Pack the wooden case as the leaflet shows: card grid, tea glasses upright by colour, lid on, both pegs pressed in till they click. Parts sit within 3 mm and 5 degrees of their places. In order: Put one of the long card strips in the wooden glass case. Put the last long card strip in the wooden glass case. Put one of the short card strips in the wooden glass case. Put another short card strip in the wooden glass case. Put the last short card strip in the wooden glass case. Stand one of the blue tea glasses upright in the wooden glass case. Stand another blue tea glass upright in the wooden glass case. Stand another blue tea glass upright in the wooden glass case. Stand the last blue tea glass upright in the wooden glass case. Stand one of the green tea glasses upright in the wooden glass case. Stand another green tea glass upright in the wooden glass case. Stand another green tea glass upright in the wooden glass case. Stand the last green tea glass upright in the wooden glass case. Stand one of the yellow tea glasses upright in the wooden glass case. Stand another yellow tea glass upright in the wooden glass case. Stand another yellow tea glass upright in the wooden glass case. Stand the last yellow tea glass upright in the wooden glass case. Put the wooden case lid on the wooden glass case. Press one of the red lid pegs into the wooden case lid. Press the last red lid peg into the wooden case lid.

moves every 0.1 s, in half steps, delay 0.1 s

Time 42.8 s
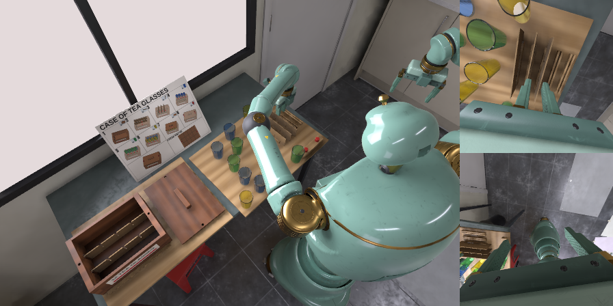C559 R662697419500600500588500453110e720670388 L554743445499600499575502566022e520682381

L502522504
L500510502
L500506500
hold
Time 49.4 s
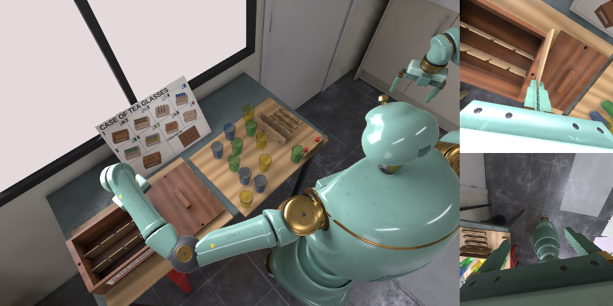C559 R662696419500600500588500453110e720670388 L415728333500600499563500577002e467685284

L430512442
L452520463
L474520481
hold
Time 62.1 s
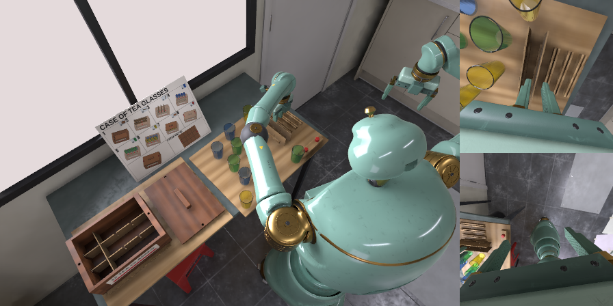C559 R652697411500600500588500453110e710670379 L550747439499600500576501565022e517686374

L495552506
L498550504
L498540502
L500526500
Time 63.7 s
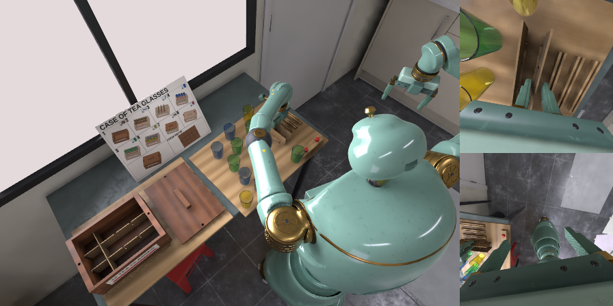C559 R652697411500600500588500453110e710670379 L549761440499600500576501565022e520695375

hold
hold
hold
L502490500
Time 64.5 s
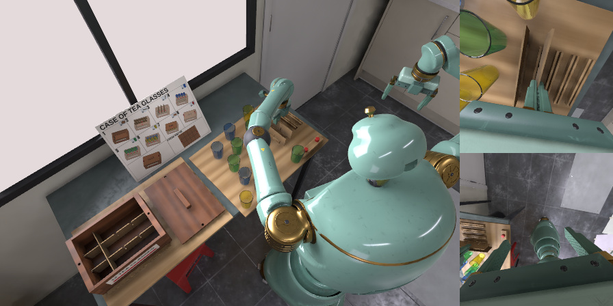C559 R652697411500600500588500453110e710670379 L549754440499600500576501565002e519692375

L489402489
L471408475
L448426456e422446474
L432450442
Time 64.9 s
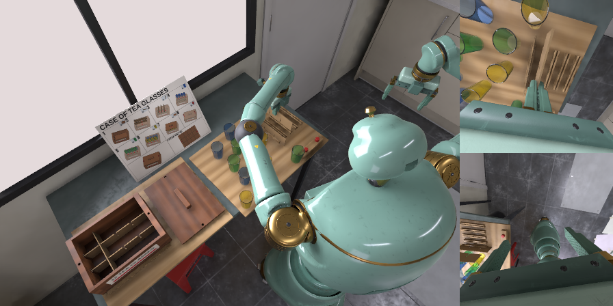C559 R652697411500600500588500453110e710670379 L546736438499600500576501565002e512681373

L420472435498498498500
L417488433
L415496431496498500500
L415500431496496502500
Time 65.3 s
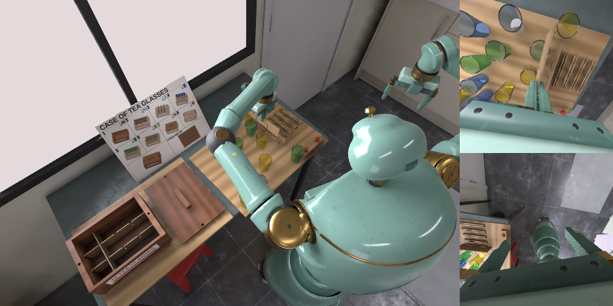C559 R652697411500600500588500453110e710670379 L527729423500600501575500566002e490675363

L415502431498496500500
L415502431498496500500
L415500431
L415500431498496502500
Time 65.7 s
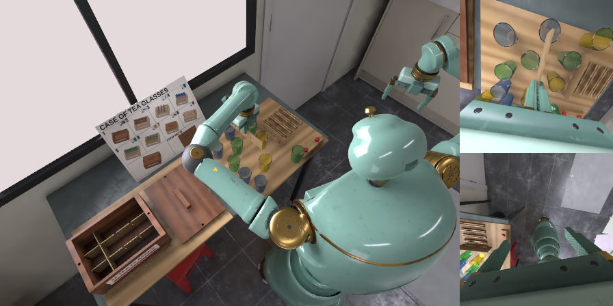C559 R652696411500600500588500453110e711670379 L509729408499600500573500568002e473674348

L415502431
L417502431498496500500
L415502431
L415502431498496500500
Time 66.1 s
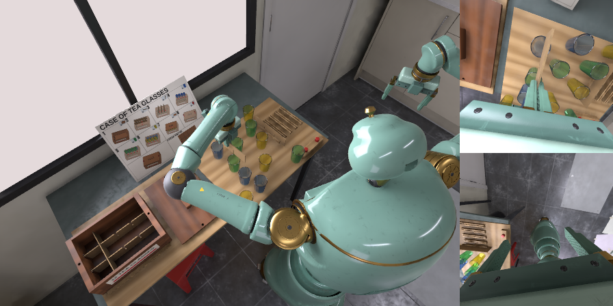C559 R652696411500600500588500453110e710670379 L493728395499600500572500570002e461675329

L415500431
L415500431498496500500
L415502431
L413502430498496502500
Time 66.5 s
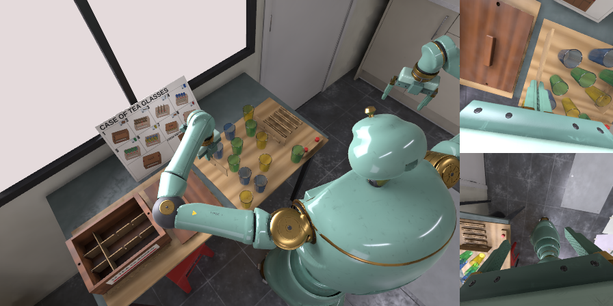C559 R652696411500600500588500453110e710670379 L472728378500600500570500572002e455678310

L415500431
L415500431500496502500
L415502431
L417500431498496500500
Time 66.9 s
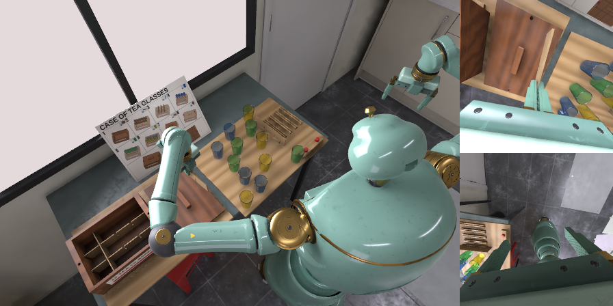C559 R652696411500600500588500453110e710670379 L454729363499600500568501574002e454682293

L417500433
L417500433500496502500
L415500431500496502500
L417500433
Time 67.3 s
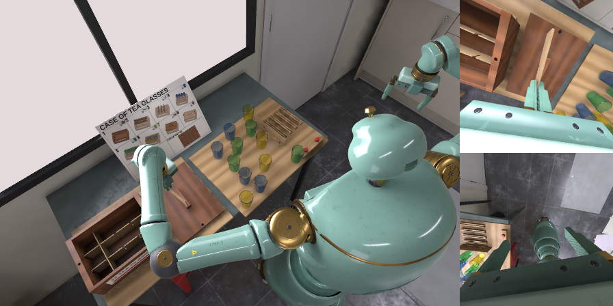C559 R652696411500600500588500453110e710670379 L435728348500600500566501575002e455684281

L417500433498496502500
L417500433500496502500
L417500433500496502500
L415500433
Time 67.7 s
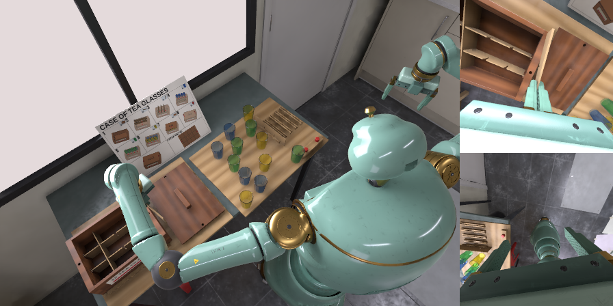C559 R652696411500600500588500453110e710670379 L417729333500600499564501577002e457685274

L415500433500498502500
L416502435500498502500
L420504437
L431508444
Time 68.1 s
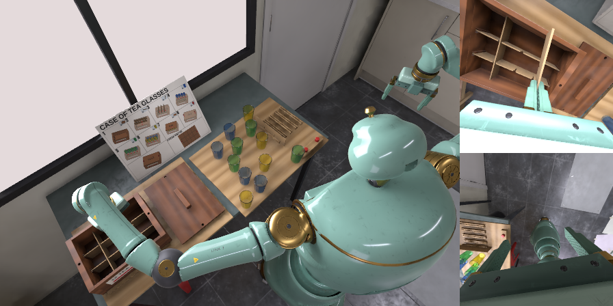C559 R652696411500600500588500453110e710670379 L399729319500600499563500578002e457685276

L450512460
L470514477
L487512493
L496508500
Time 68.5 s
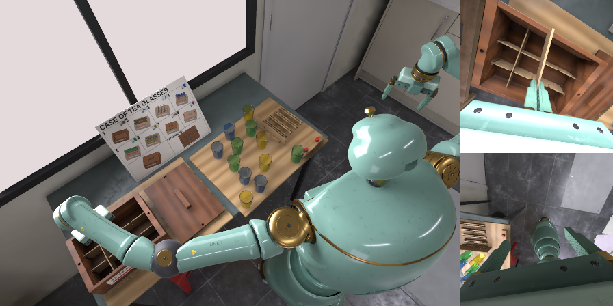C559 R652696411500600500588500453110e710670379 L390731311500600499563501578002e455684281

L500504500
L500502500
hold
hold
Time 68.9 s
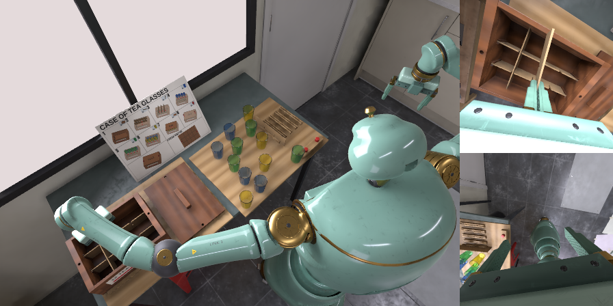C559 R652696411500600500588500453110e710670379 L389733311499600499563501578002e455685281

hold
L504508500500498500500
L504516500
L502520500500504500500
L502522500500512500500
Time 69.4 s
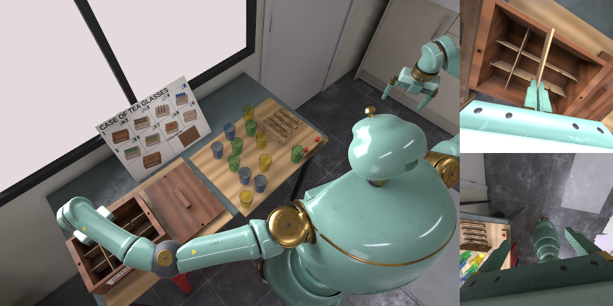C559 R652696411500600500588500453110e710670379 L390735311499600499562501578002e455685281

L502522500500522500500
L500522500500530500500
L500524498500524500500
L500524500500516500500
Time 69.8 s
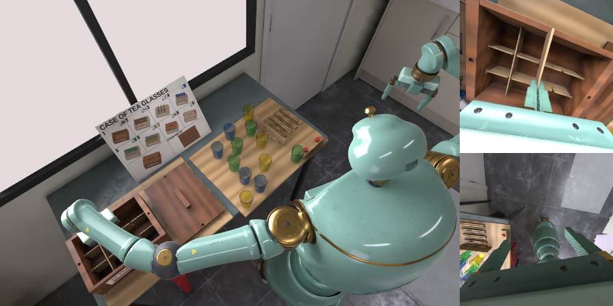C559 R652696411500600500588500453110e710670379 L390740311500600499574501568002e456686280

L500530500
L500536500
L500546500
L500554500
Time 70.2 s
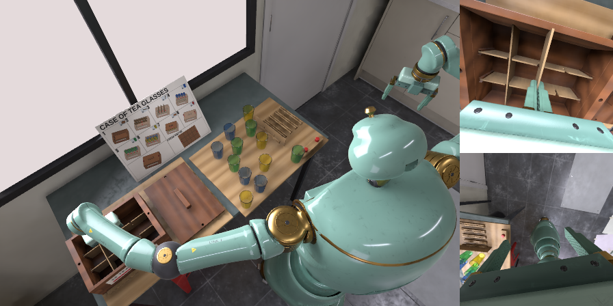C559 R652696411500600500588500453110e710670379 L390747311500600499578501562002e455687280

L500550500
L500538500
L500520500
hold
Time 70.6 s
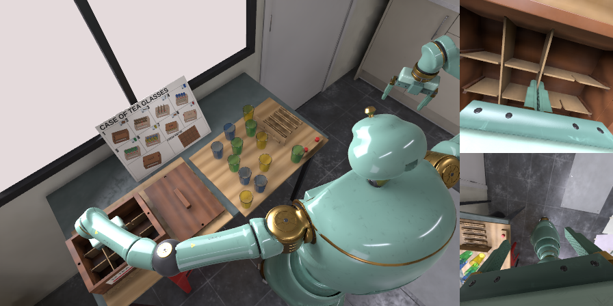C559 R652696411500600500588500453110e710670379 L390757311500600499578501562002e455689282

hold
hold
L500498500500500500520
hold
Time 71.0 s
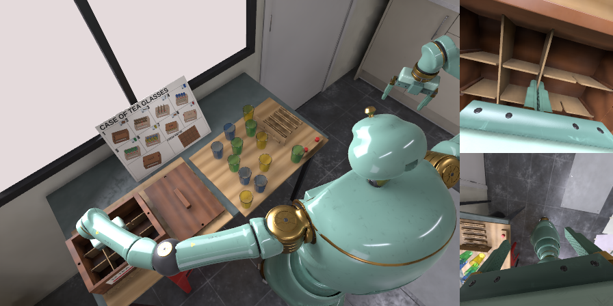C559 R652696411500600500588500453110e710670379 L390758311500600499578501562004e455689283

hold
L500500498
L500486498
L500462498
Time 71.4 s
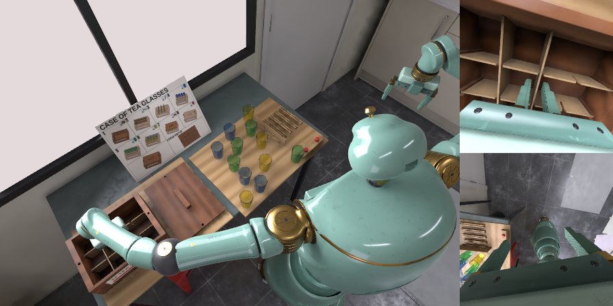C559 R652696411500600500588500453110e710670379 L390758311500600499578501562022e455689283

L508436505
L519418514
L539426530
L563448547
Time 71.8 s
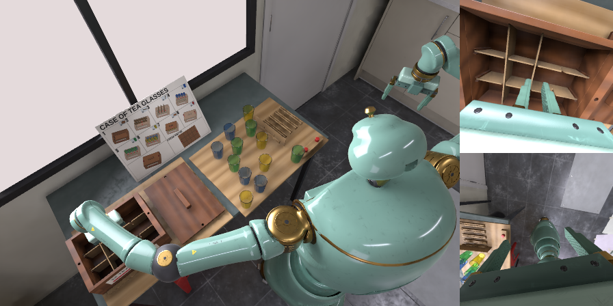C559 R652696411500600500588500453110e710670379 L393743314499600499578501562022e456686279

L578472561500500498500
L585488567
L587496570
L587500568
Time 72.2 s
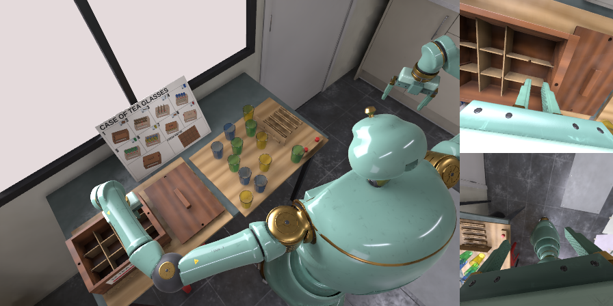C559 R652696411500600500588500453110e710670379 L409738327499600499578502562022e458685273

L589500568
L589500568
L587500570500498498500
L587500570
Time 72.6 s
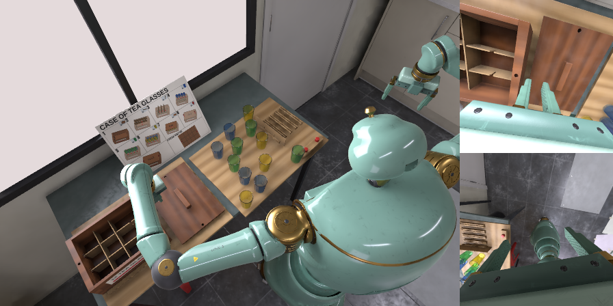C559 R652696411500600500588500453110e710670379 L428738342499600499578502563022e457685274

L587502570
L589500570
L587498568e490496555
L586500565e492492559
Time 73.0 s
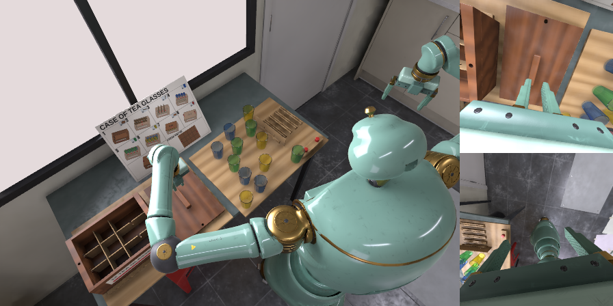C559 R652696411500600500588500453110e710670379 L447738357499600499577502563022e455686284

L585500567
L585500567500498498500
L587498568
L585498567
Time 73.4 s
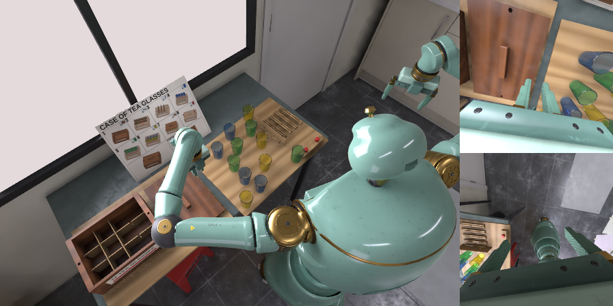C559 R652696411500600500588500453110e710670379 L465738372499600499577502564022e454685299

L585498567
L585498567
L585500567
L586500565
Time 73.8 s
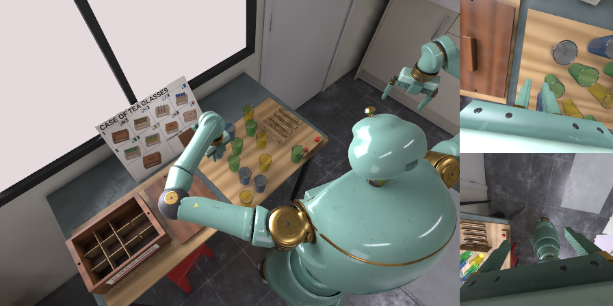C559 R652696411500600500588500453110e710670379 L484738387499600499577501564022e456684318

L586498565502498500500
L585498567
L583498567
L583500567
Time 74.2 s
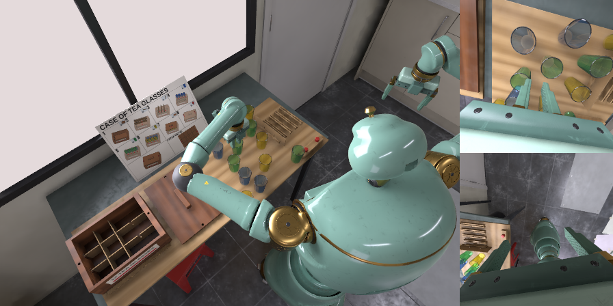C559 R652696411500600500588500453110e710670379 L503738402499600499576502565022e465683338

L583500567
L585498567
L585500567
L583504567
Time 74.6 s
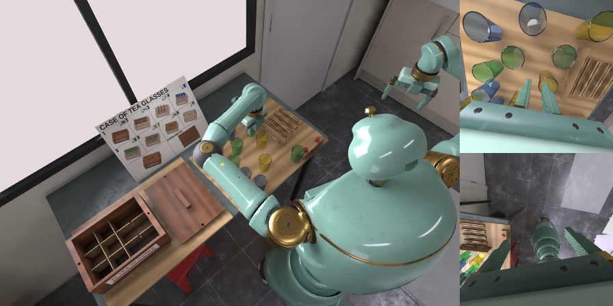C559 R652696411500600500588500453110e710670379 L522738417499600499576502565022e479682356

L580514565
L574526560
L559536549502498498500
L533542530
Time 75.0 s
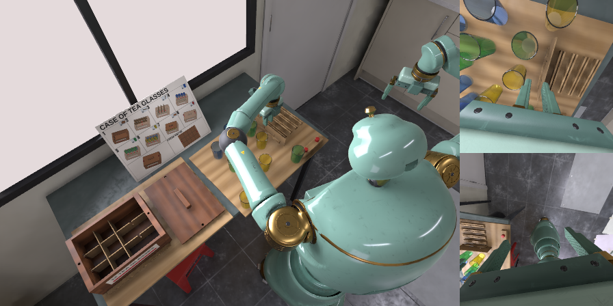C559 R652697411500600500588500453110e710670379 L539742431499600498576502565022e499684369

L513536511502500500500
L502522504
L498512500
L498506500
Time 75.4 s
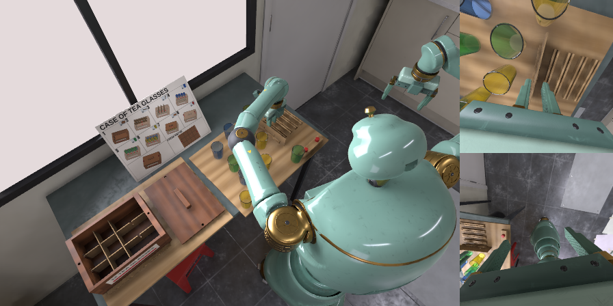C559 R652696411500600500588500453110e710670379 L542749434499600499576501565022e506689371

hold
hold
hold
L498518500
L496536500
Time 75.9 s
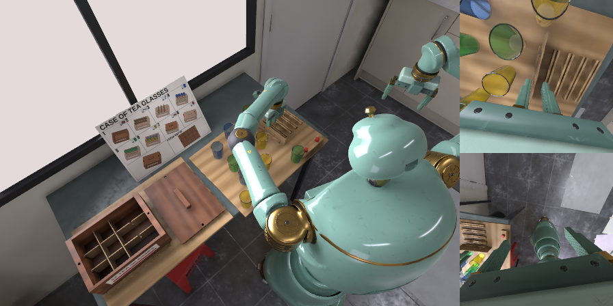C559 R652696411500600500588500453110e710670379 L542750434499600499576501565022e506689371

L496542500
L498538500
L500532500
L500524500
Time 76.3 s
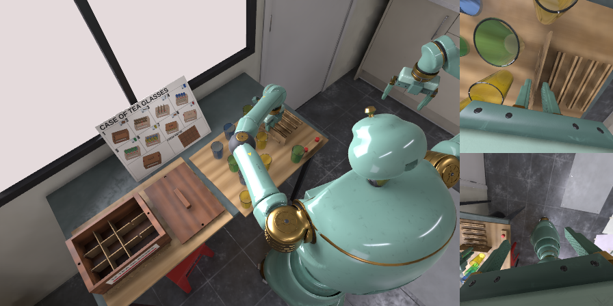C559 R652697411500600500588500453110e710670379 L541759434499600499576501565022e507694371

L500514498
hold
hold
hold
L498498500502500500478
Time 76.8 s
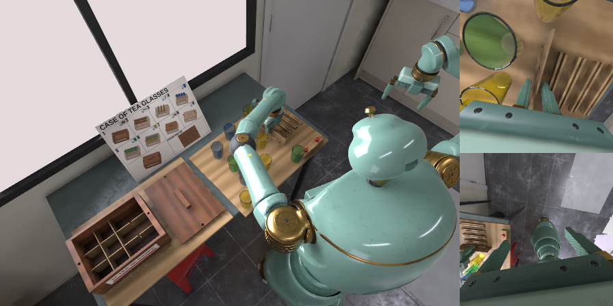C559 R652696411500600500588500453110e710670379 L542762434499600499576501565022e507696371

hold
hold
hold
L500490498
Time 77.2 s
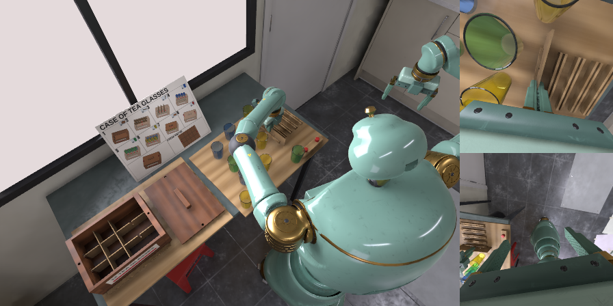C559 R652697411500600500588500453110e710670379 L541761434499600500576501565002e506696371

L500476498
L500454498
L500432498
L496414496
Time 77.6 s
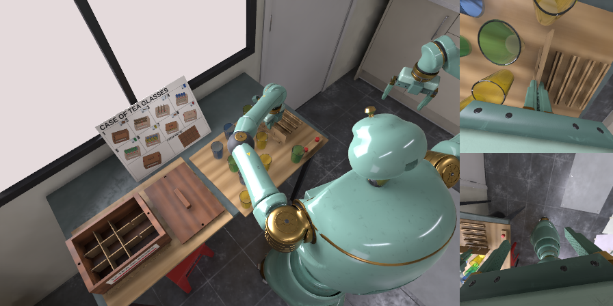C559 R652697411500600500588500453110e710670379 L541754434499600500576500565002e505693371

L489404489498500500500
L472408475
L452424459
L433446445
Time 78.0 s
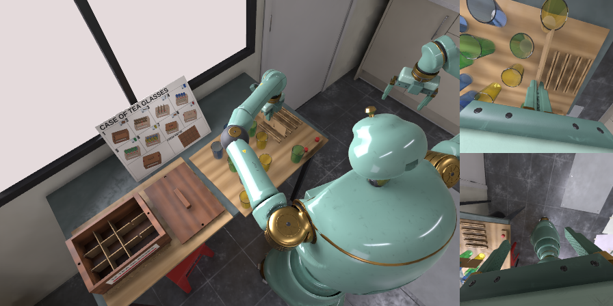C559 R652697411500600500588500453110e710670379 L537735430499600500576501565002e500682369

L422470437498498498500
L419488433
L417496431498496500500
L417500431
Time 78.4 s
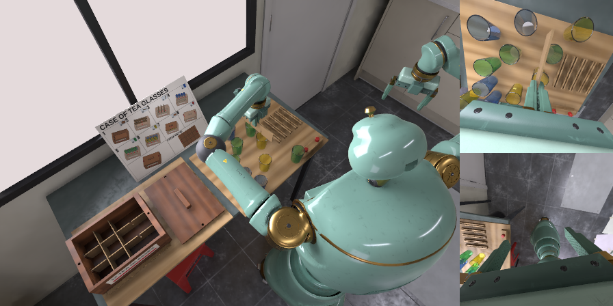C559 R652697411500600500588500453110e710670379 L523729419500600501575500566002e482677358

L417500431498496500500
L415502431498496500500
L415502433496496500500
L415502431496496502500
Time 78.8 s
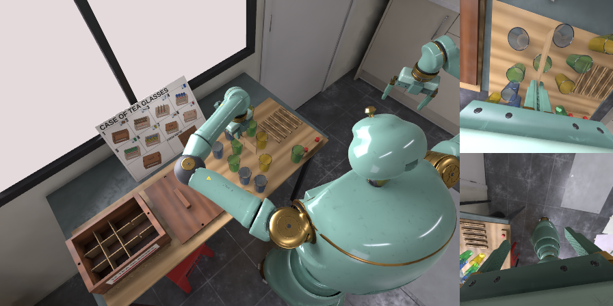C559 R652696411500600500588500453110e711670379 L502729402500600501573500568002e467677341

L417502431498496502500
L417502431500496500500
L417500431498496500500
L417500431498496500500
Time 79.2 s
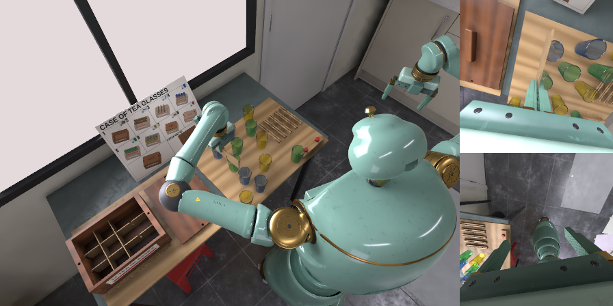C559 R652696411500600500588500453110e711670379 L484729387500600500571500571002e458679322

L417502433498496500500
L417502433498496500500
L415500433498496502500
L417500433500496502500
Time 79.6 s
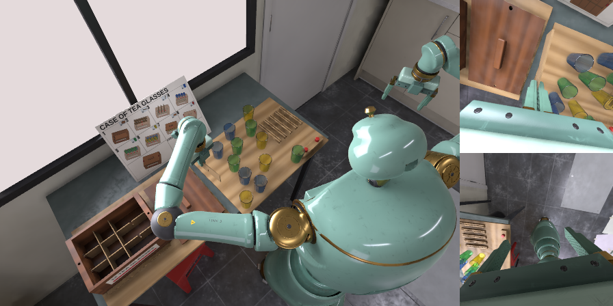C559 R652696411500600500588500453110e711670379 L466729373500600499569500573002e454681303

L417500431500496500500
L417500431500496500500
L417502433498496502500
L418502435498496502500
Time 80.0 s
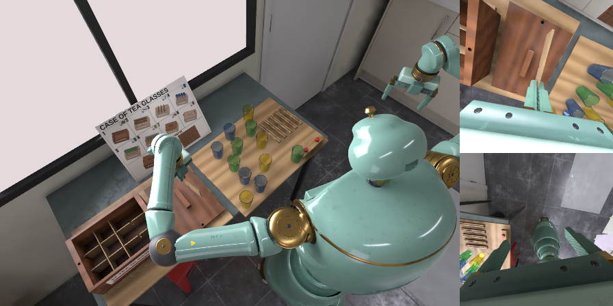C559 R652696411500600500588500453110e710670379 L447729358500600500567500574002e454684287

L418500435500496502500
L419498433500496502500
L419500433500496500500
L417500433500496500500
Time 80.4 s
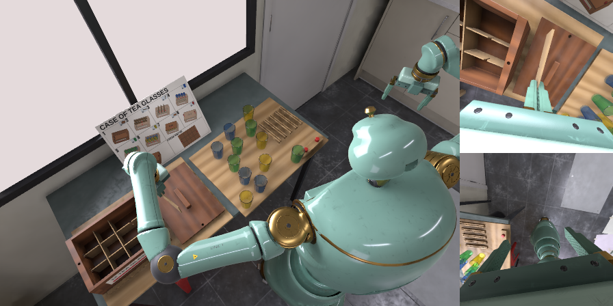C559 R652696411500600500588500453110e710670379 L429729343500600499565500576002e456685278

L417500433
L418502435498498502500
L422504437
L433508447500498502500
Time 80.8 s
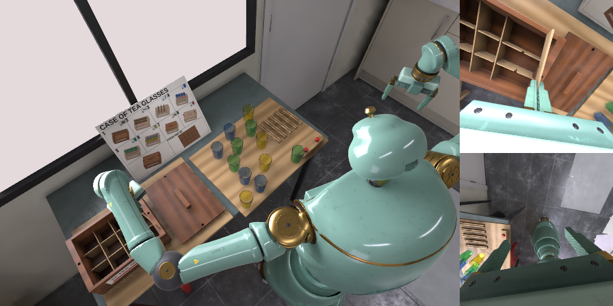C559 R652696411500600500588500453110e710670379 L411730328501600499563500578002e457685274

L452512461
L472512479
L489510493
L498508500
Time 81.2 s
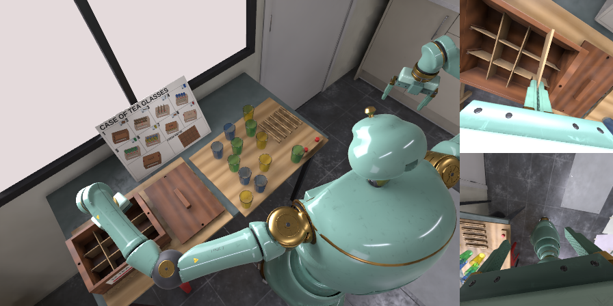C559 R652696411500600500588500453110e710670379 L402732321501600499563501578002e457685275

L500506500
hold
hold
hold
L500508502500500502500
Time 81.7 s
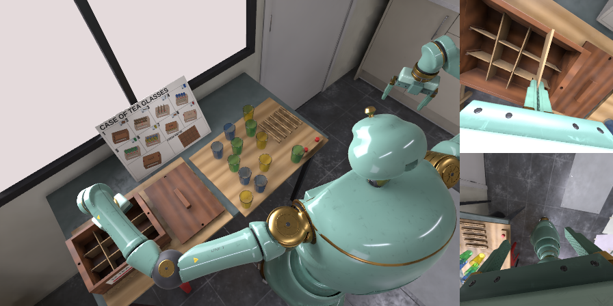C559 R652696411500600500588500453110e710670379 L402733321500600499563501578002e457685275

L500518502502500502500
L500522500502504502500
L500522500500512500500
L502522500500522500500
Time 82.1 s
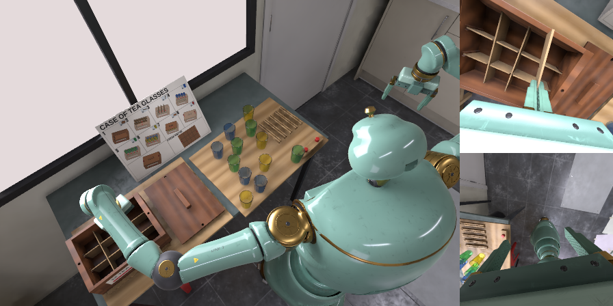C559 R652696411500600500588500453110e710670379 L402737321499600499563501577002e457686274

L502524500500530500500
L500524500500526500500
L500524500500516500500
L500528500
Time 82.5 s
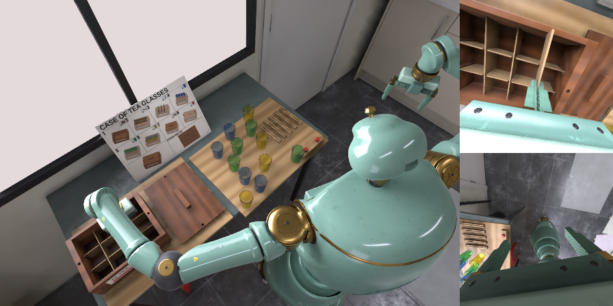C559 R652696411500600500588500453110e710670379 L402741321500600499576501566002e457686274

L500536500
L500548500
L500556500
L498550500
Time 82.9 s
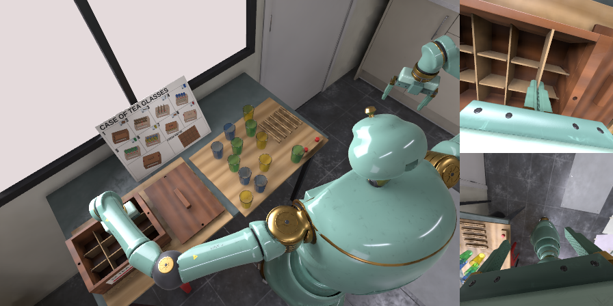C559 R652696411500600500588500453110e710670379 L402749321500600499579501562002e457687275

L498538500502500502500
L500520502
hold
hold
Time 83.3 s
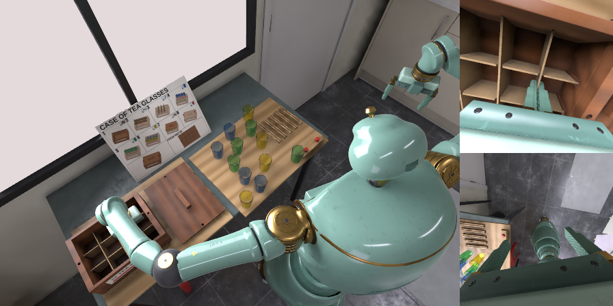C559 R652696411500600500588500453110e710670379 L402759321499600499579501562002e457687276

hold
L500502500500500500516
hold
hold
hold
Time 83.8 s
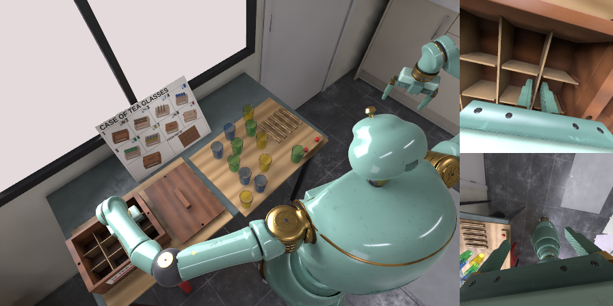C559 R652697411500600500588500453110e710670379 L402759321499600499579501562018e457687276

L502484500
L502460500
L506436503
L513416511
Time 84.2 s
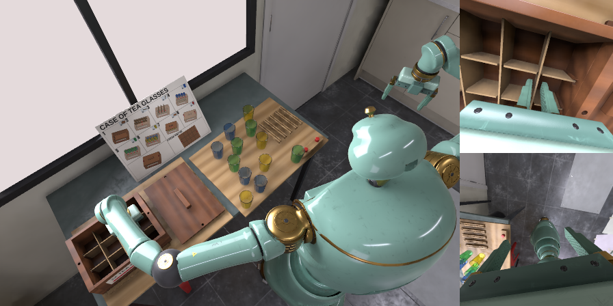C559 R652696411500600500588500453110e710670379 L402757321499600499579501562018e457687275

L529424531500500498500
L550450560500498498500
L566474579500496498500
L572488582500496498500
